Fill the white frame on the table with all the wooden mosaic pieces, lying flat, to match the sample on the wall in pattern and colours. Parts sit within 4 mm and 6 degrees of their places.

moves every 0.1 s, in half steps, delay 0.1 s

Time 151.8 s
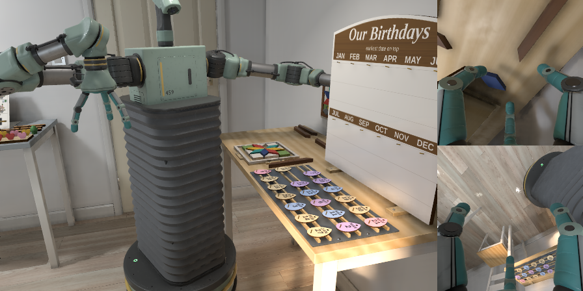C518 R415554474500600500580500560142t500418647i571541647m429541647e348518470 L623604557496600499525502597092t500560647i544475647m456474647e582539616

L513514444502472494500t500496500i504498500m496498500
L504518457503484492500
L500522474502492494500
L499520489
L498514499
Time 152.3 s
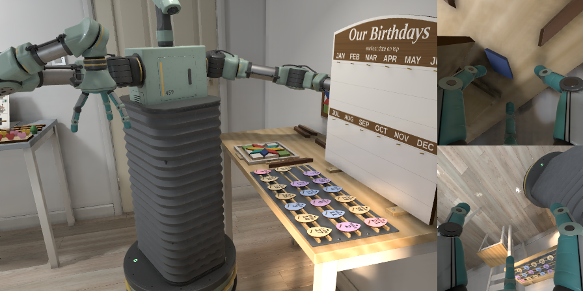C518 R414554474500600500580500560142t500418647i571541647m429541647e348518470 L625608547499600500508500600093t500555647i547473647m453473647e582542603

L499506502501500498500
hold
hold
hold
L496500502
L496504502
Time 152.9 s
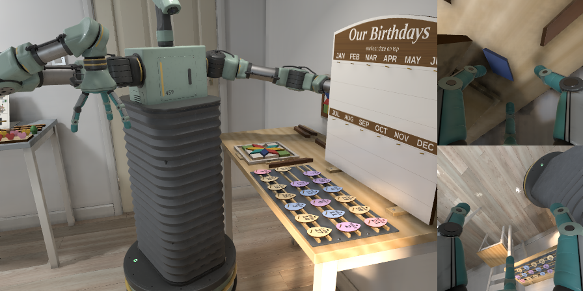C518 R414554474500600500580500560142t500418647i571541647m429541647e348518470 L625609547500600500508500600093t500555647i547473647m453473647e582543602

L495512503
L498518503
L498518503
L499512502
L499506507
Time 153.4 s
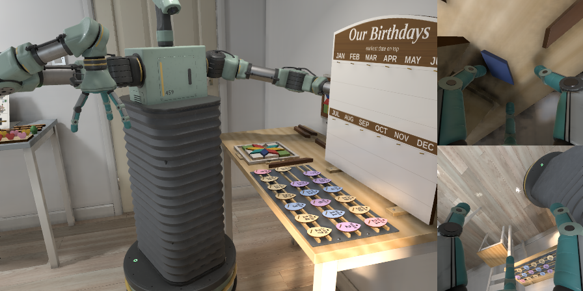C518 R414554474500600500580500560142t500418647i571541647m429541647e348518470 L625612547500600500508500600093t500555647i547473647m453473647e582545602

L503500512
L504498524
L508496529
L506498531
L506496525
